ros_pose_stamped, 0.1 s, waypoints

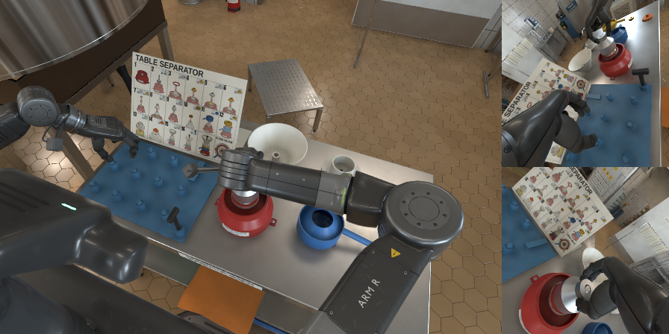R 468 -3 180, 9 -7 -99, 93 35 5, 32, tips 14 24 124, 24 70 125, 6 72 125, -10 43 56, -22 42 51. L 398 332 194, 1 0 -100, -71 70 0, 42, tips 15 -18 125, 23 -75 126, 6 -75 125, -10 -40 66, -22 -39 59. Base. Camera 62 -188 810, 56 23 -79, 39 -92 1
right_pose: {position: {x: 0.4677, y: -0.0029, z: 0.1798}, orientation: {x: 0.568, y: 0.821, z: -0.006, w: 0.057}}
right_gripper: {position: 0.0324}
right_thumb: {thumb_x: 0.0136, thumb_y: 0.0237, thumb_z: 0.1238}
right_index: {index_x: 0.0239, index_y: 0.0700, index_z: 0.1254}
right_middle: {middle_x: 0.0058, middle_y: 0.0723, middle_z: 0.1253}
right_ring: {ring_x: -0.0099, ring_y: 0.0426, ring_z: 0.0561}
right_little: {little_x: -0.0219, little_y: 0.0419, little_z: 0.0507}
left_pose: {position: {x: 0.3982, y: 0.3324, z: 0.1941}, orientation: {x: -0.384, y: 0.923, z: -0.001, w: 0.003}}
left_gripper: {position: 0.0423}
left_thumb: {thumb_x: 0.0147, thumb_y: -0.0179, thumb_z: 0.1247}
left_index: {index_x: 0.0235, index_y: -0.0752, index_z: 0.1256}
left_middle: {middle_x: 0.0061, middle_y: -0.0752, middle_z: 0.1252}
left_ring: {ring_x: -0.0101, ring_y: -0.0404, ring_z: 0.0657}
left_little: {little_x: -0.0216, little_y: -0.0394, little_z: 0.0592}
base: {forward: 0.0000, left: 0.0000, turn_left: 0.000}

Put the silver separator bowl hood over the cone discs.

right_pose: {position: {x: 0.4675, y: -0.0030, z: 0.1756}, orientation: {x: 0.569, y: 0.821, z: -0.002, w: 0.050}}
right_gripper: {position: 0.0174}
right_thumb: {thumb_x: 0.0145, thumb_y: 0.0376, thumb_z: 0.1208}
right_index: {index_x: 0.0229, index_y: 0.0642, index_z: 0.1242}
right_middle: {middle_x: 0.0060, middle_y: 0.0649, middle_z: 0.1233}
right_ring: {ring_x: -0.0101, ring_y: 0.0421, ring_z: 0.0558}
right_little: {little_x: -0.0215, little_y: 0.0419, little_z: 0.0506}
left_pose: {position: {x: 0.3979, y: 0.3325, z: 0.1941}, orientation: {x: -0.384, y: 0.923, z: 0.000, w: 0.004}}
left_thumb: {thumb_x: 0.0148, thumb_y: -0.0179, thumb_z: 0.1239}
left_index: {index_x: 0.0235, index_y: -0.0749, index_z: 0.1255}
left_middle: {middle_x: 0.0060, middle_y: -0.0752, middle_z: 0.1251}
left_ring: {ring_x: -0.0102, ring_y: -0.0413, ring_z: 0.0658}
left_little: {little_x: -0.0208, little_y: -0.0394, little_z: 0.0587}
base: {forward: 0.0002, left: 0.0008, turn_left: 0.000}
